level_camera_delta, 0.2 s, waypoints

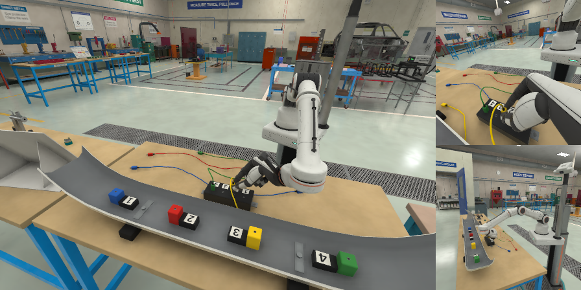R 77 492 588, -66 74 11, 15 -2 99, 0, tips 22 52 177, 22 82 178, 9 64 89, -14 61 79, -31 60 72. Base. Camera 580, 1 48 88, 100 -2 0

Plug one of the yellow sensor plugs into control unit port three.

R477502504495500500500t502511497i502489497m500500500r500500500l501499500 B500500500
